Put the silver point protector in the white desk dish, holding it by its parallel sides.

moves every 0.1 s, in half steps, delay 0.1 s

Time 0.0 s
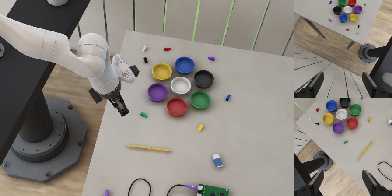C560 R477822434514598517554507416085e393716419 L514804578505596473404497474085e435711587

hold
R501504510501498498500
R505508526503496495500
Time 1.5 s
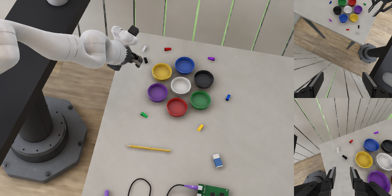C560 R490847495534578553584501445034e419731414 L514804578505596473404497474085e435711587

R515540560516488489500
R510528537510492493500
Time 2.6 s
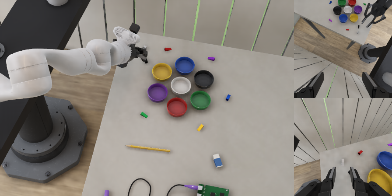C560 R492853505535571561587500451034e431744407 L514804578505596473404497474085e435711587

R515532533498504501500
R520536536500506500500
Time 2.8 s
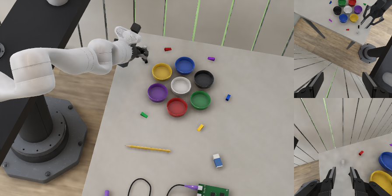C560 R494857508535571561587500450034e435747413 L514804578505596473404497474085e435711587

R517538531
R513530523
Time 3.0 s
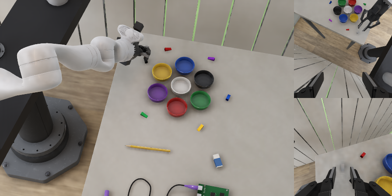C560 R496860511535571560586500449034e437748415 L514804578505596473404497474085e435711587

R510518514
R505510509
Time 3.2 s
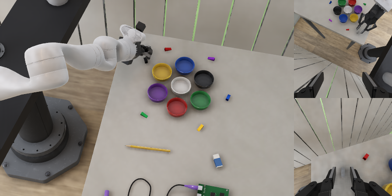C560 R497863514536571560586500449035e439751417 L514804578505596473404497474085e435711587

hold
R502502499500502500500
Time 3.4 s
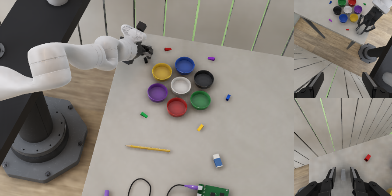C560 R498865515536571560586500449034e441753418 L514804578505596473404497474085e435711587

R500500500500502500466
hold
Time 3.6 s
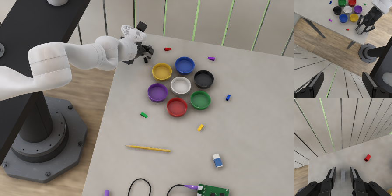C560 R498865515536571560585500448034e441753419 L514804578505596473404497474085e435711587

R500500500
hold
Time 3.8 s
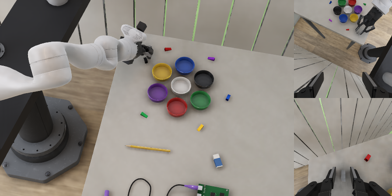C560 R498865515536571560585500448034e440752419 L514804578505596473404497474085e435711587

hold
hold
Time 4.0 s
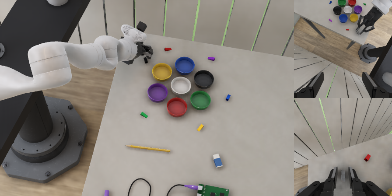C560 R498865515536571560585500448020e440752419 L514804578505596473404497474085e435711587

hold
hold
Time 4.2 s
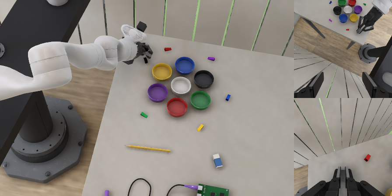C560 R498865515536571560585500448009e440752419 L514804578505596473404497474085e435711587

hold
hold
R501488498
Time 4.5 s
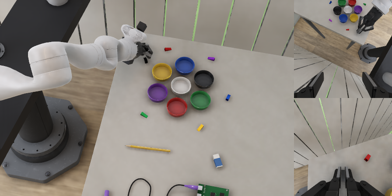C560 R498865515536571560585500448009e441753419 L514804578505596473404497474085e435711587

R504472493
R521452478500508500500
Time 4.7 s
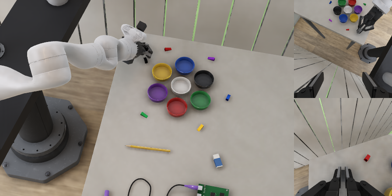C560 R498862514537571560585500448009e439750418 L514804578505596473404497474085e435711587

R534446459500516500500
R550450441500526500500
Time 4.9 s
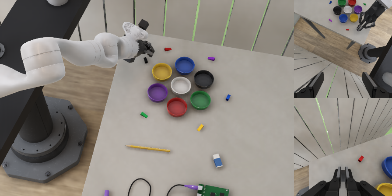C560 R501857512539571558583500444009e437748418 L514804578505596473404497474085e435711587

R557464428502534499500
R560480425501536498500
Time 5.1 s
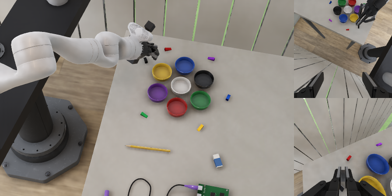C560 R508852502547571552574501433009e431741419 L514804578505596473404497474085e435711587

R560490425499536498500
R561500427499538498500
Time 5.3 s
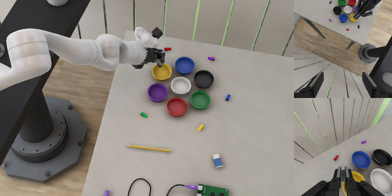C560 R515851494554571546564501423009e430739420 L514804578505596473404497474085e435711587

R562506425499538498500
R560518425499534498500
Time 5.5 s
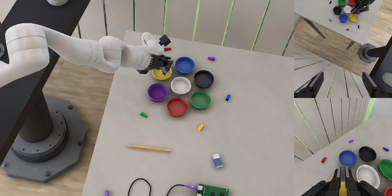C560 R522851486561570538552501415009e429739423 L514804578505596473404497474085e435711587

R552522434499526498500
R535524455499516498500
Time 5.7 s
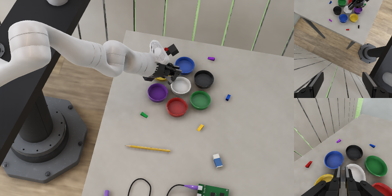C560 R528853478564570531543501410009e431740424 L514804578505596473404497474085e435711587

R520520474499510498500
R508512490
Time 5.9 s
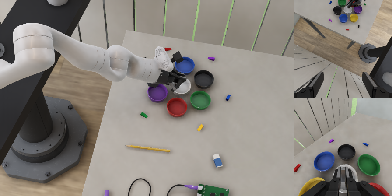C560 R531856475566569529540500408009e433742424 L514804578505596473404497474085e435711587

hold
hold
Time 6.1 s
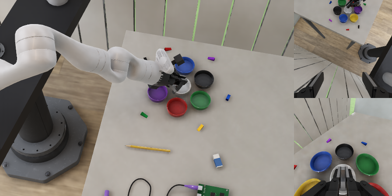C560 R531856474566569528539500408009e433743424 L514804578505596473404497474085e435711587

hold
R500512500
R500524500
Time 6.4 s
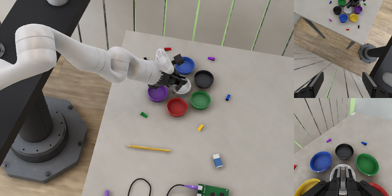C560 R531856475566569528539500408009e434743424 L514804578505596473404497474085e435711587

R500532500
R500526500
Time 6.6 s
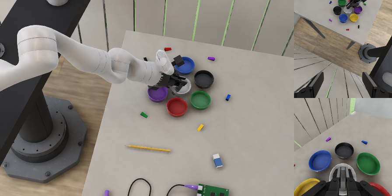C560 R531859475566570528539500408009e435744423 L514804578505596473404497474085e435711587

R500520500e512516490
R500514500e509510493
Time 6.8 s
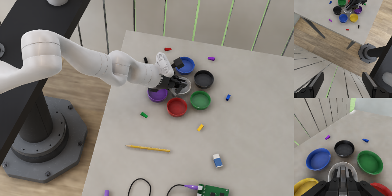C560 R531862475566569528539500408009e437747422 L514804578505596473404497474085e435711587

Re503506497
hold
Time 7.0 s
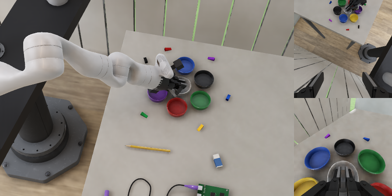C560 R531864475566569528539500408009e438748421 L514804578505596473404497474085e435711587

hold
hold
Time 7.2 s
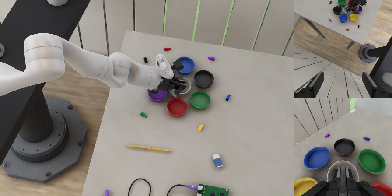C560 R531864475566569528539500408009e438748421 L514804578505596473404497474085e435711587

R500500500500500500511
R500500500
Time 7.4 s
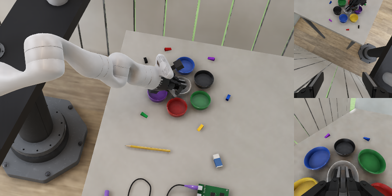C560 R531864475566569528539500408009e438748421 L514804578505596473404497474085e435711587

hold
hold
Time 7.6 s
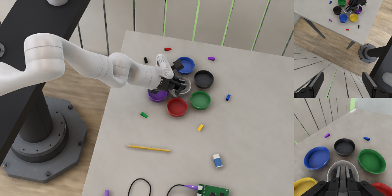C560 R531864475566569528539500408020e437748421 L514804578505596473404497474085e435711587

R500498500
R498490501
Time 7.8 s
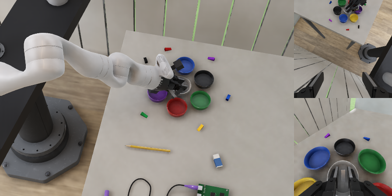C560 R531864475566569528539500408020e437748422 L514804578505596473404497474085e435711587

R498476499
R493456498
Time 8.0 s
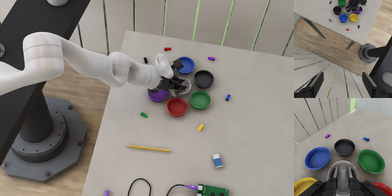C560 R531861475566569528539500408020e436746422 L514804578505596473404497474085e435711587

R488440495500500500540
R479428493500500500540
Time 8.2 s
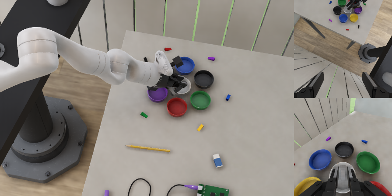C560 R529855474567569528539500408020e432741423 L514804578505596473404497474085e435711587

R474428489499500502540
R476446490499500502540
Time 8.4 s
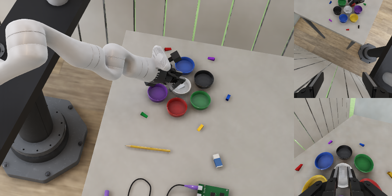C560 R527846473566569528539500408023e425734425 L514804578505596473404497474085e435711587

R484468494500500500540
R491490496500500500540
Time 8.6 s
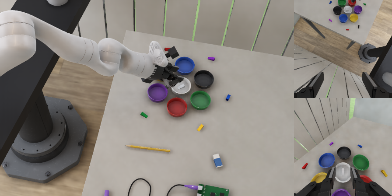C560 R525843472566570528539500408050e422732425 L514804578505596473404497474085e435711587

R499496498500500500536
R500500500
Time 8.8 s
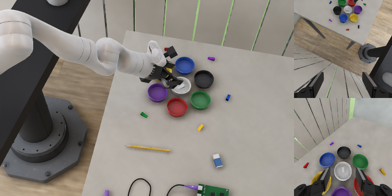C560 R524842472566569528539500408066e421731425 L514804578505596473404497474085e435711587

hold
hold
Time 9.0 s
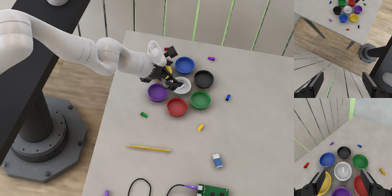C560 R524842472566570528539500408085e421731425 L514804578505596473404497474085e435711587

hold
hold
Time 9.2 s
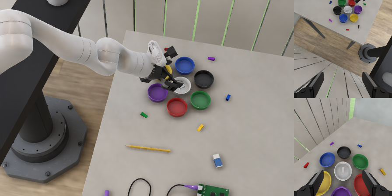C560 R524842472566570528539500408085e421731425 L514804578505596473404497474085e435711587

hold
hold
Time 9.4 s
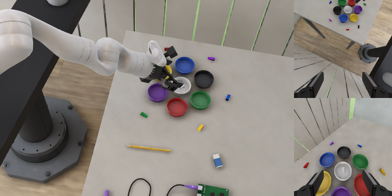C560 R524842472566570528539500408085e421731425 L514804578505596473404497474085e435711587

hold
hold
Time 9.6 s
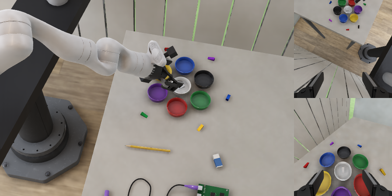C560 R524842472566570528539500408085e421731425 L514804578505596473404497474085e435711587

hold
hold
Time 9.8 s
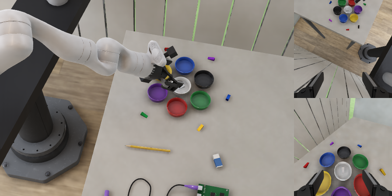C560 R524842472566570528539500408085e421731425 L514804578505596473404497474085e435711587

done
